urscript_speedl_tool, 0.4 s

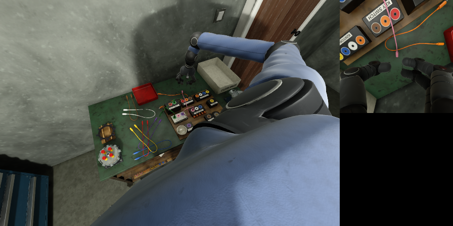R 120 786 775, -7 100 6, -98 -8 17, 23, tips 0 -23 158, 15 22 160, -15 22 160. Base. Head -39 58. Camera 1742, 0 85 52, 100 0 0

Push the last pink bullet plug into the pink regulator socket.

speedl(in_tool([-0.056, 0.024, 0.130, 0.12, 0.11, -0.42]), a=5)
rq_move(217)
set_thumb([0.000, 0.000, 0.000])
set_index([0.000, 0.000, 0.000])
set_middle([0.000, 0.000, 0.000])
set_base([0.000, 0.000, -0.002])
set_head([0.00, 0.00])
